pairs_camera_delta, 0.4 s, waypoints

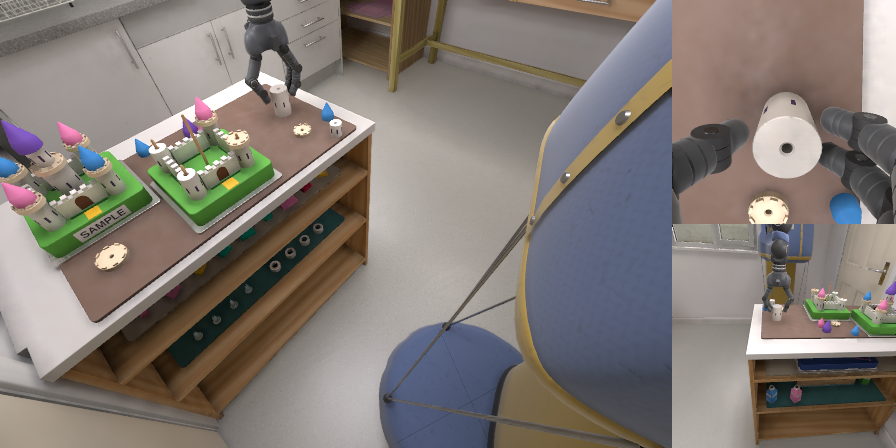R -163 -372 846, 6 61 79, 79 -52 33, 53, tips 0 -39 177, 15 37 178, -15 37 178. Camera 1305, -6 -61 -79

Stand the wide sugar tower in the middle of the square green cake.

position x=+0 y=-1 z=-1 rotation rx=+0.0 ry=+0.0 rz=+0.0 grip=+1 thumb thumb_x=+0 thumb_y=+0 thumb_z=+0 index index_x=+0 index_y=+0 index_z=+0 middle middle_x=+0 middle_y=+0 middle_z=+0
